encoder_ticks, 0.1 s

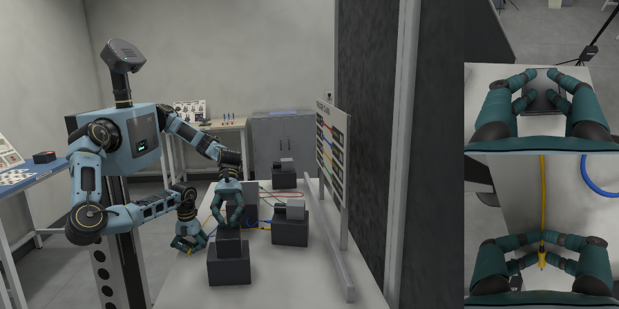R joints 25 48 -62 122 45 -88 58, 323 -152 842, 0 4 -100, 100 8 0, 0, tips 19 -6 110, 19 8 110, -19 12 108, -19 -12 108. L joints 59 -8 -67 64 68 -48 67, 500 -257 1025, 15 -78 -60, -98 -19 0, 14, tips 19 15 131, 19 -15 131, -19 -14 131, -19 15 131. Torso joints 776. Base. Camera 747 -1011 1434, -27 93 -26, 96 26 -8
2333,2591,1347,3432,2557,1051,2711,0,19,-6,110,19,8,110,-19,12,108,-19,-12,108,2716,1961,1290,2777,2821,1505,2810,14,19,15,131,19,-15,131,-19,-14,131,-19,15,131,776,0,0,2048

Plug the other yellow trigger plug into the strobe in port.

2333,2592,1348,3433,2559,1051,2710,0,19,-2,107,19,2,106,-19,9,106,-19,-8,106,2713,1958,1288,2767,2823,1507,2804,14,19,15,132,19,-15,131,-19,-16,132,-19,19,132,776,0,0,2048
